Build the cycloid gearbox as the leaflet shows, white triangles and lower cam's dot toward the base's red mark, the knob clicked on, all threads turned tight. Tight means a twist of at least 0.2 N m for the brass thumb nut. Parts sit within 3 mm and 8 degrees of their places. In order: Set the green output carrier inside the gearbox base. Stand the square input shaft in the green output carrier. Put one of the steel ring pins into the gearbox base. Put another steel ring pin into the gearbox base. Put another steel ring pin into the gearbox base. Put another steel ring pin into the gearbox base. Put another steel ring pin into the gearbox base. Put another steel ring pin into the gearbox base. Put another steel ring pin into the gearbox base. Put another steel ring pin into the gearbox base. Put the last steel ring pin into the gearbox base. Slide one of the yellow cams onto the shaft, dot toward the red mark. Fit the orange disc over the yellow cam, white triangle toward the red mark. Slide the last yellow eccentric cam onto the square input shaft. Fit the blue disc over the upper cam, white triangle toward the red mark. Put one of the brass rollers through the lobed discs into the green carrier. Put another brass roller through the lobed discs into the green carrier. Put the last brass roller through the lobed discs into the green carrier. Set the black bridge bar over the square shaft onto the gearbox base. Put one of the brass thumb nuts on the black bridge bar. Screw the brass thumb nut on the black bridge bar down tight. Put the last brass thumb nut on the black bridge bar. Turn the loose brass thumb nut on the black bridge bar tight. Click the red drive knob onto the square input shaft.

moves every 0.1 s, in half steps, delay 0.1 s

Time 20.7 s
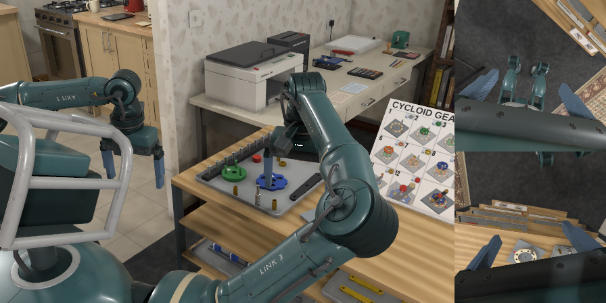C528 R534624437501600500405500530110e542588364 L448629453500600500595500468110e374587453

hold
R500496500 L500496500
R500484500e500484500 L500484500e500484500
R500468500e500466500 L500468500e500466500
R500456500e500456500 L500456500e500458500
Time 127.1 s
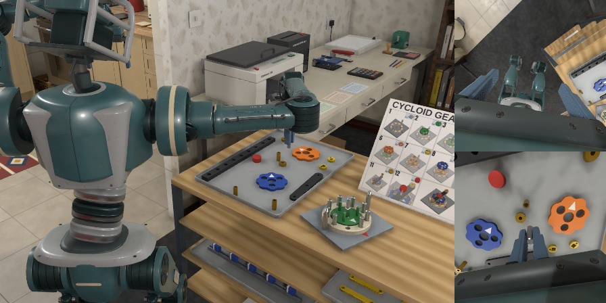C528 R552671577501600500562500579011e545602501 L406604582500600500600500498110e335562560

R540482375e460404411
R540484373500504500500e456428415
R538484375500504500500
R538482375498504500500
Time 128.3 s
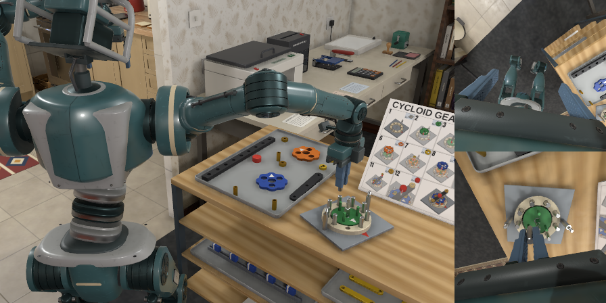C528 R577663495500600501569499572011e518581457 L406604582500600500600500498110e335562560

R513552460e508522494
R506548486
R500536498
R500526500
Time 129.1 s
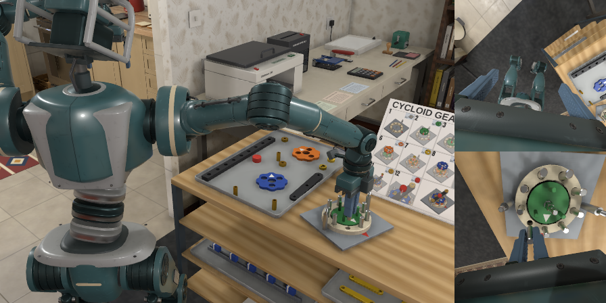C528 R580676487500600500570500572011e521586456 L406604582500600500600500498110e336562560

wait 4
R498516500
R498532500
R500536500
R500532500
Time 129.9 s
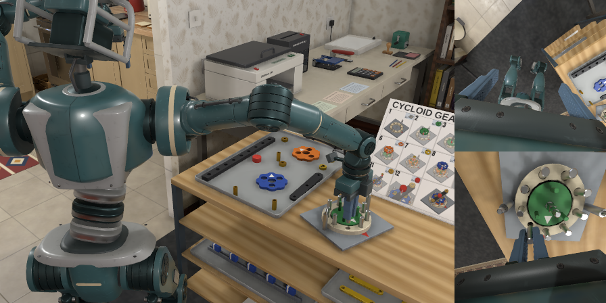C528 R579680487500600500570500572011e522588457 L406604582500600500600500498110e336562560

R500528500
R500522500
R498514500
hold
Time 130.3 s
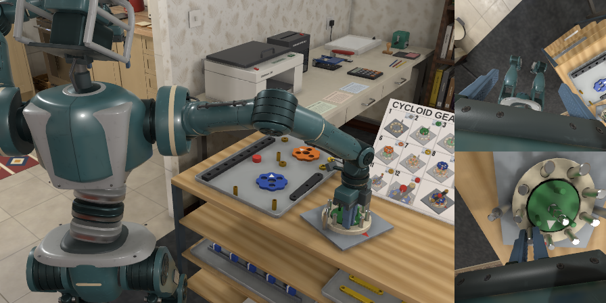C528 R579686487500600500570500572011e524591457 L406604582500600500600500498110e336562560

hold
R500500500500500500510
R500500502500500502509
hold
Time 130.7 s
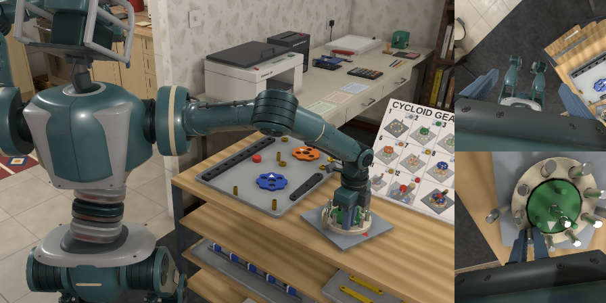C528 R579687487500600500570500572020e524591458 L406604582500600500600500498110e336562560

R500500500
R500496500
R500480500
R500460500
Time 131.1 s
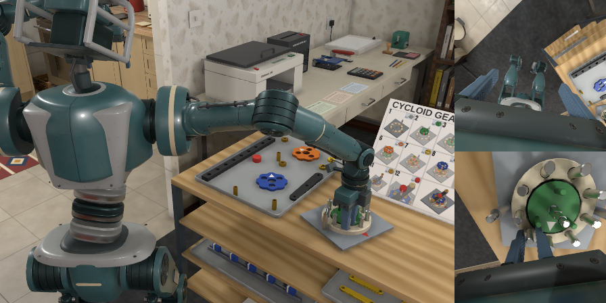C528 R579685487500600500570500572020e524590457 L406604582500600500600500498110e336562560

R500442504
R500432512500500500514
R503436536500498500500
R507448562500496500500
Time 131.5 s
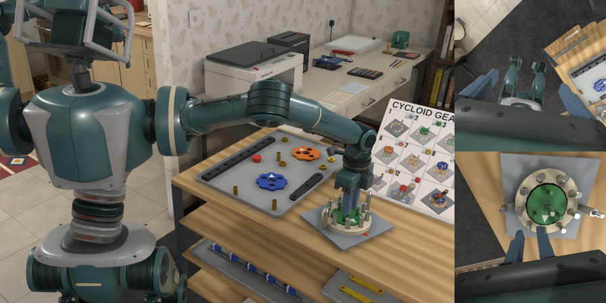C528 R580671491500600500569500572032e521584458 L406604582500600500600500498110e336562560

R510474590500494500500
R512498610500492500500e545512549
R512512618500492500500
R512516618500492500500
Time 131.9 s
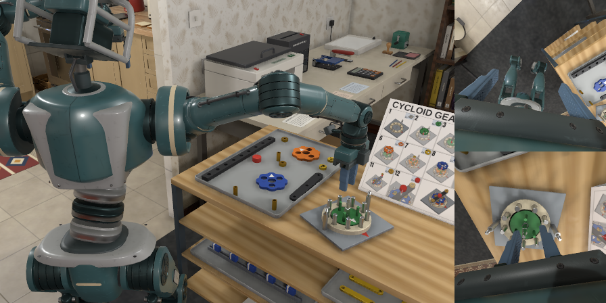C528 R582668514500600500565500576034e530585469 L406604582499600500600501498110e336562560

R510518618500492500500
R512518618502492500500
R514518620502492500500
R512518620500490498500
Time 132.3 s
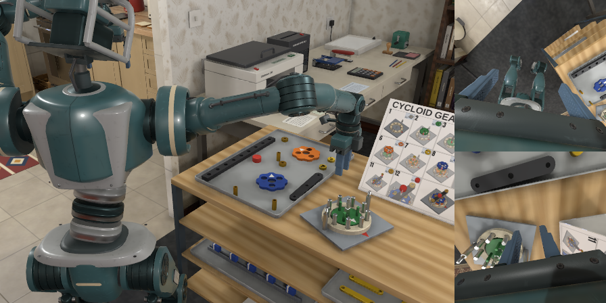C528 R584671537499600500561500579034e538590481 L406604582500600500600500498110e336562560

R510518618500490498500
R512518618500492500500
R514518620500492498500
R512518616502492498500
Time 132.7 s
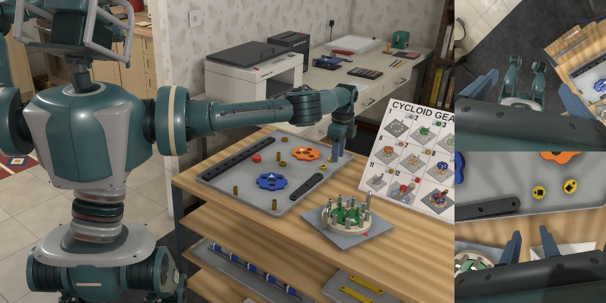C528 R588676567500600499555501584034e547612506 L406604582500600500600500498110e335562559

R510522606502492498500
R508524592500492498500e476570610
R505524564
R505522534
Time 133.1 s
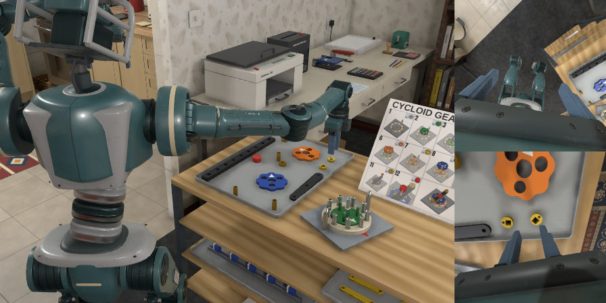C528 R589680586499600500551501586034e544627524 L406604582500600500600500498110e335562560

R506514512500498498500
R502504504
R500500502
hold
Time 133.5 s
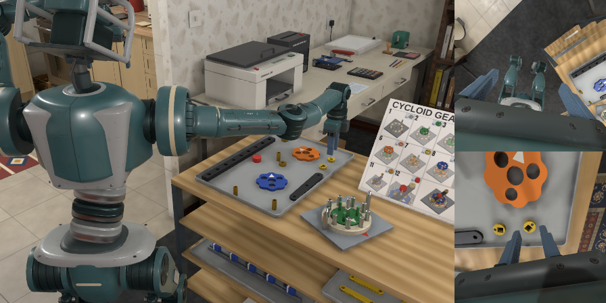C528 R589683588500600500550500586034e542629531 L406604582500600500600500498110e336562560

R502502500
R502514498500496500500
R500528496500494500500
R500532496
R500528498502496500500
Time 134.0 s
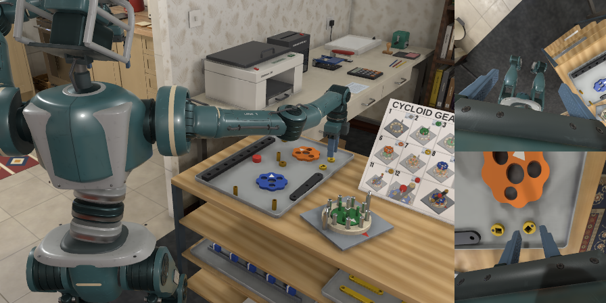C528 R590687588500600500548500588034e542630530 L406604582500600500600500498110e336562560

R500520498
R500512500500500500466
R500506500
hold
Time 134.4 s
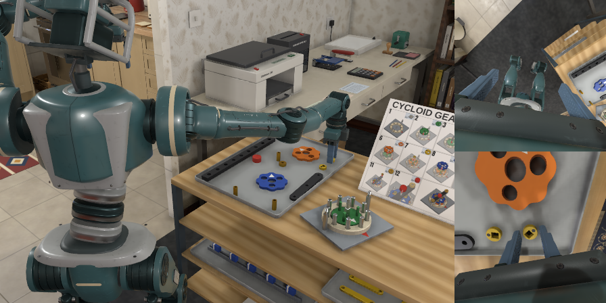C528 R590691588500600500547500588025e542631530 L406604582500600500600500498110e336562560

hold
R500498500
R500482500
R500462494500506500500
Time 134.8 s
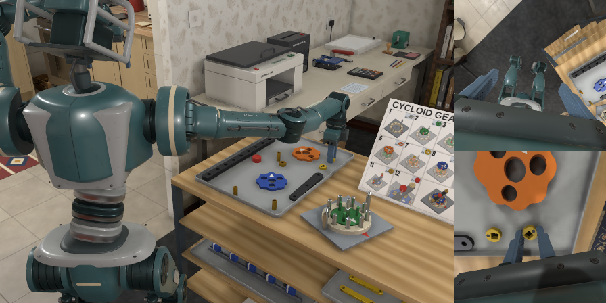C528 R590691588500600500547500588024e542631530 L406604582500600500600500498110e336562560

R499454468500528500500
R497456440500552500500
R496462408500578500500
R490466384500600500500
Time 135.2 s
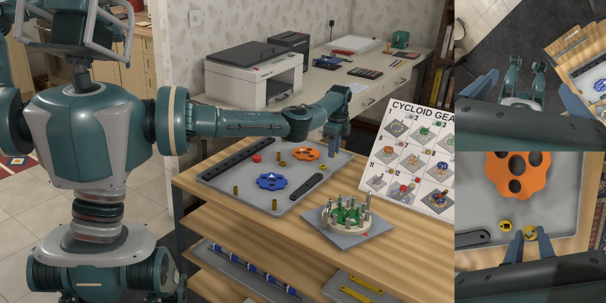C528 R589682581501600500564500577024e545625520 L406604582500600500600500498110e336562560

R488468374502610500500
R488470372502612502500e476376410
R488472372500612502500e467404419
R490474372500612502500e459418425
